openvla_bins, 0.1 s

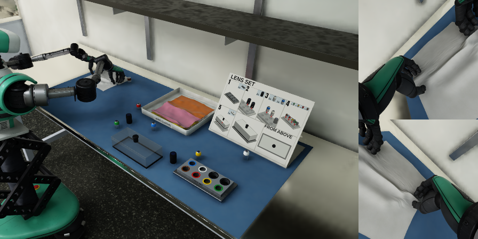R -407 -244 1974, -1 80 59, 52 -50 69, 15, tips 15 32 124, 21 62 126, 4 62 126, -12 62 122, -28 64 109. L -554 -316 2082, 6 81 58, -78 40 -48, 38, tips 15 -20 124, 21 -73 125, 4 -73 125, -13 -73 122, -27 -75 109. Base. Camera 906, 0 -83 -55

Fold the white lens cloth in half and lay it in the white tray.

128 128 128 128 128 128 43 128 127 128 128 128 128 128 128 128 128 128 128 128 128 128 129 128 128 128 128 128 84 127 131 129 128 128 128 128 130 128 128 127 128 128 125 128 128 128 128
